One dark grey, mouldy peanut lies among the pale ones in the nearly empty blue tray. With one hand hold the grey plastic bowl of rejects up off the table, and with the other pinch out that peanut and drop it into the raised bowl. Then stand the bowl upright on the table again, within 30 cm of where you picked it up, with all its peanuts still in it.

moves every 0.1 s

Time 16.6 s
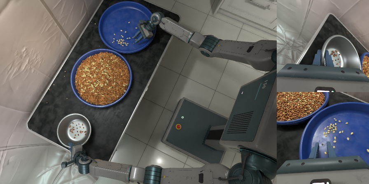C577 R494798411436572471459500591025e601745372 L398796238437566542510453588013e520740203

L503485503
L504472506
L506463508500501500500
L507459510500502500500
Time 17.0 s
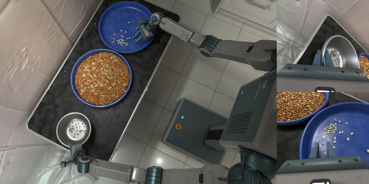C577 R494798411436572471459500591025e601745372 L399789240438566542510453588012e522742201

L507462511500503500500
L506469511500504500500
L504477509
L503486506
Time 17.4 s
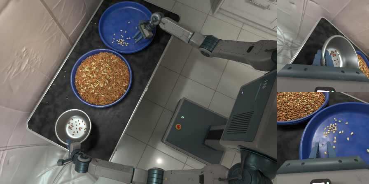C577 R494798411436572471459500591025e601745372 L400779243439566544513454588012e523742200

hold
hold
hold
L503493504501502501500
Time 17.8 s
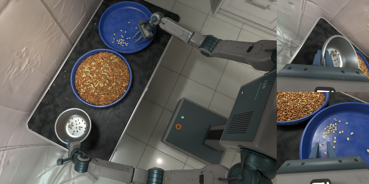C577 R494798411436572471459500591025e601745372 L401777244440566544513454588012e523742200

L505487510501503500500
L510480520501505500500
L516477530500506500500
L523480543500508500500
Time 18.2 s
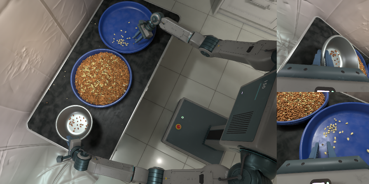C577 R494798411436572471459500591025e601745372 L402773248441566547517453587012e523743201

L529485552500510500500
L532493560501511500500
L533498562501511500500
L534502563501511500500
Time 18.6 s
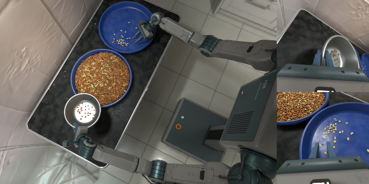C577 R494798411436572471459500591025e601745372 L413769269448566554528453584012e527747210

L534502562500511500500
L533502560500511500500
L531501556500510500500
L528501548501508500500
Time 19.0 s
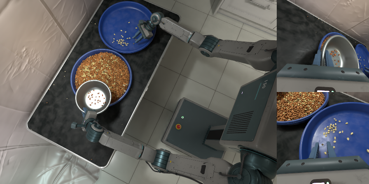C577 R494798411436572471459500591025e601745372 L424771290455566560539453580012e532750222

L524501539501505500500
L519501528
L513500519
L508499510
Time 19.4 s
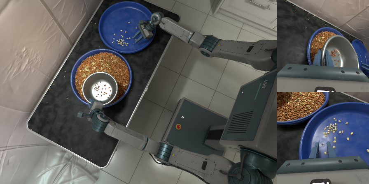C577 R494798411436572471459500591025e601745372 L431772301458566563542453578012e536752230

hold
L502498501
hold
hold
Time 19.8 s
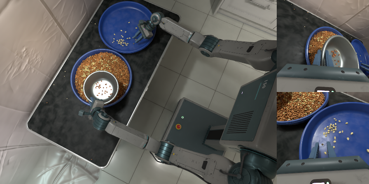C577 R494798411436572471459500591025e601745372 L432772303458566563542453578012e537752231

R498503497
R495509495
R492514493
R492516494
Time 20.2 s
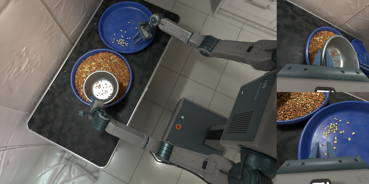C577 R493800410436572471459500591025e599744372 L432771303458566563542453578012e536752231

R493515495
R496512497
R498507497500500499500
hold
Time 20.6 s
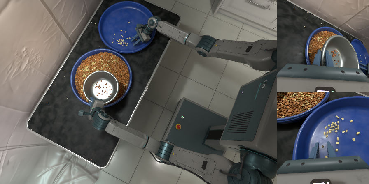C577 R491806409436572471459500591025e595742371 L432771303458566563542453578012e536752231

hold
R501499499500500500497
hold
hold
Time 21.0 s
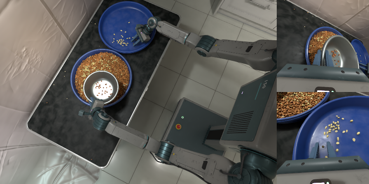C577 R490806409437572471459500591025e595742371 L432771303458566563542453578012e536752231

hold
R501499499500500500497
hold
R501499499500500500497
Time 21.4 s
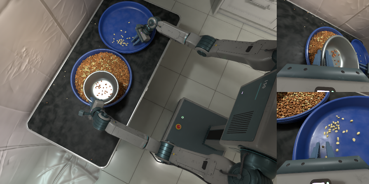C577 R490806409437572471459500591019e595742371 L432771303458566563542453578012e536752231

hold
R501499499500500500497
hold
R501499499500500500497
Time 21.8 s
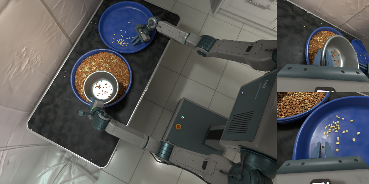C577 R490806409437572471459500591013e595742371 L432771303458566563542453578012e536752231

hold
R501499499500500500497
hold
hold
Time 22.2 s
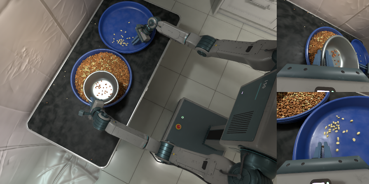C577 R490806409437572471459500591007e595742371 L432771303458566563542453578012e536752231

R502495500
R504490501
R506483502
R508478503
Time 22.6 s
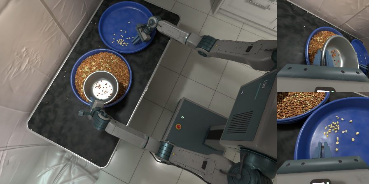C577 R491804409437572471459500591007e597743371 L432772303458566563542453578012e536752231

R508479502
R506484502
R504490501
R502495500
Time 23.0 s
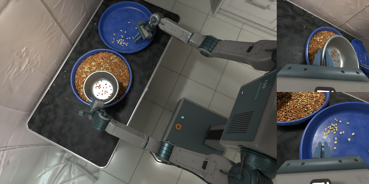C577 R493799410437572471459500591007e600745372 L432771303458566563542453578012e536752231

hold
hold
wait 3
R501498498
hold
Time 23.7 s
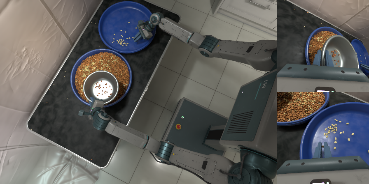C577 R493798410437572471459500591007e601745372 L432771303458566563542453578012e536752231

hold
hold
R500492499
R500484499
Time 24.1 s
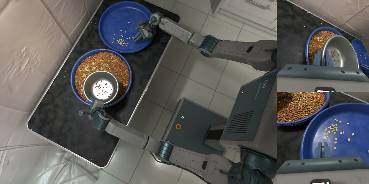C577 R493797410437572471459500591007e601745372 L432771303458566563542453578012e536752231

R501472499
R501462499500499500500
R501450499500498501500
R500441499500496501500
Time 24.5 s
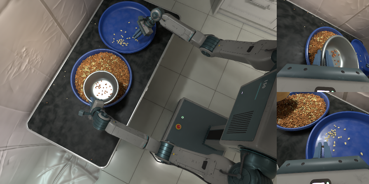C577 R493784409437572470457500590007e602745373 L432771303458566563542453578012e536752231

R499436496499495501500
R497434490499493501500
R491439480499493501500
R485445469499492502500
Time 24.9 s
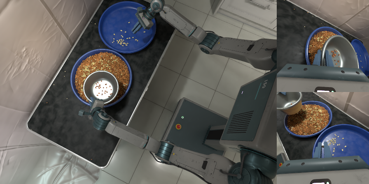C577 R492763406438571465451500587007e600742376 L432771303458566563542453578012e536752231

R478458457499492502500
R474471448498492501500
R471484443499493501500
R470492441499493501500
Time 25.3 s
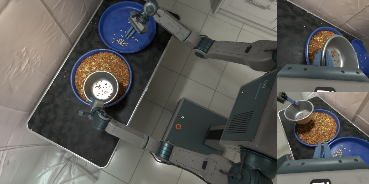C577 R484754391441569459444501583007e591741369 L432771303458566563542453578012e536752231

R469496440499493502500
R469497440498493502500
R470498440498493502500
R470498441499493501500
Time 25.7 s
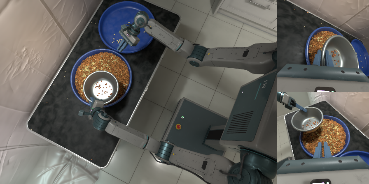C577 R471753368443567452436501577007e582741356 L432771303458566563542453578012e536752231

R470498441499492501500
R470497441499492502500
R470498441499493502500
R470499441499493502500
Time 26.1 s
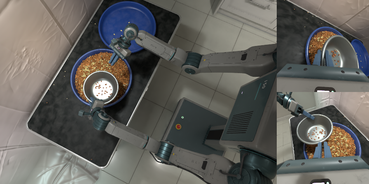C577 R460753347447566447430501571007e573737344 L432772303458566563542453578012e536752231

R470498441499493502500
R471501442499493501500
R474510448499494501500
R479521457500496501500
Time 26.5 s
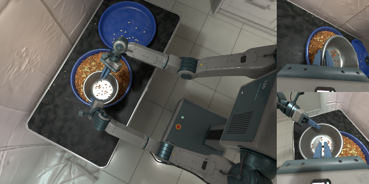C577 R450755328451564442424500565007e565730335 L432772302458566563542453578012e537752231

R487529472
R494531486500499501500
R499526496
R501520500500500500523
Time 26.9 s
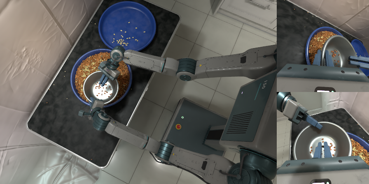C577 R447765322451564441423500564007e562727332 L432772302458565563542453578012e537752231

R502511501
hold
hold
hold
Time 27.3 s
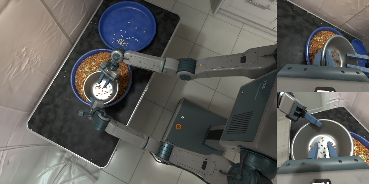C577 R447768323451564441423500564030e562727333 L432772302458565563542453578012e537752231

hold
hold
hold
hold
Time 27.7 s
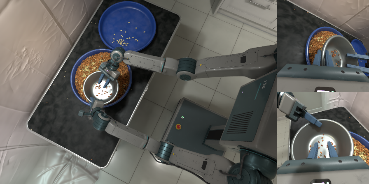C577 R447768323451564441423500564030e562727333 L432772302458566563542453578012e537752231

hold
hold
R502498501
hold
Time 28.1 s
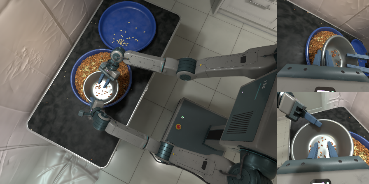C577 R447768323451564441423500564030e562727333 L432772302458566563542453578012e537752231

hold
R504491502
R506484505
R510472509
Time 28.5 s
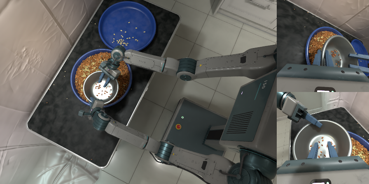C577 R448765324451564441423500564030e563728333 L432772302458566563542453578012e537752231

R513462513 L501498499
R516452516 L498498495
R517448518 L494497489
R516451517 L488496480500499500500
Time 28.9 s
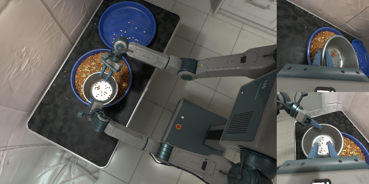C577 R453750329451564441423500564030e565731334 L431771300458566563542453578012e536752230

R513457515 L483495470500497500500
R510468511 L478495459501494500500
R507476507 L474494451501492499500
R505486503 L472494445501490499500
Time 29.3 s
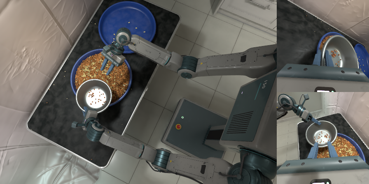C577 R456740333451565441423500564030e565730336 L424771289455565561538452579012e532750221

L471493442501489499500
L471494442501489500500
L471496442501489500500
R502499501 L471503443501489500500
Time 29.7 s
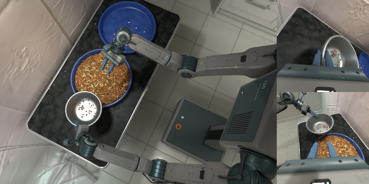C577 R456738333451565441423500564030e565730337 L412769266447565554525451583012e527747209

L473512445501489499500
L477526452501489499500
L482537460501490500500
L487544471501493500500
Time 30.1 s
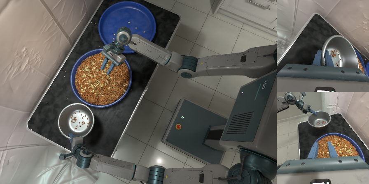C577 R456738333451565441423500564030e565730337 L404777251442565549515450585012e524744202

L491544479500496500500
L495538487500498500500
L497531492
L498522495
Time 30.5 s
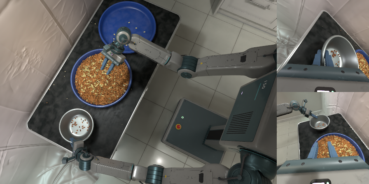C577 R456739333451565441423500564030e565730337 L401793245440565547512449585012e523743203

L499515497
L500508498
hold
hold
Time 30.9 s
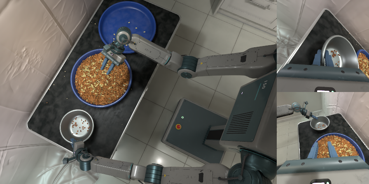C577 R456738333451564441423500564030e565730337 L400796244440565547512449585012e521742205

hold
hold
hold
L502498500500500500533
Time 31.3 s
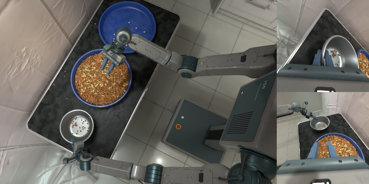C577 R456739333451564441423500564030e565730337 L400796244440565547512449585012e521742205

hold
hold
hold
hold
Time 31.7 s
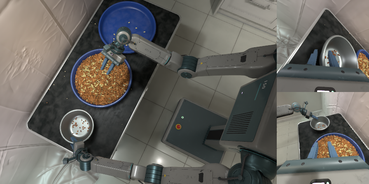C577 R456739333451564441423500564030e565730337 L401796244440565547512449585044e522742204

hold
hold
hold
L503495499
L505491497
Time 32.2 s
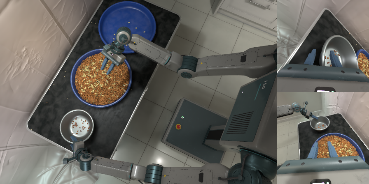C577 R456738333451564441423500564030e565730337 L401796244440565547512449585045e522742204

L510484493
L516477489
L522469485
L527461481
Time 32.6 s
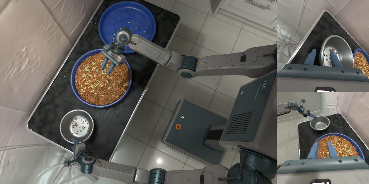C577 R456739333451564441423500564030e565730337 L405790241440565547512449585045e527745197

L529456479
L530456479
L527460481
L523466484
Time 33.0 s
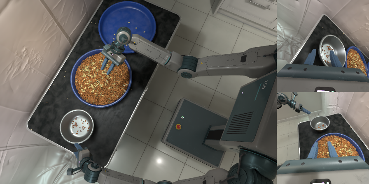C577 R456738333451564441423500564030e565730337 L414776233440565547512449585045e535747183

L518473488
L513480492
L509487495
L505492498
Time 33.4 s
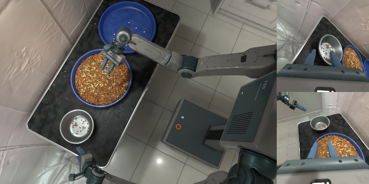C577 R456738333451564441423500564030e565730337 L419768230440565547512449585045e537745175

hold
hold
hold
hold
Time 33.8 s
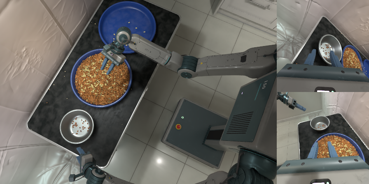C577 R456739333451564441423500564030e565730337 L420768229440565547512449585045e537745174

hold
L501498500
hold
hold
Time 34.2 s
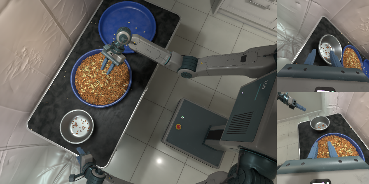C577 R456738333451564441423500564030e565730337 L420768229440565547512449585045e537745174

done
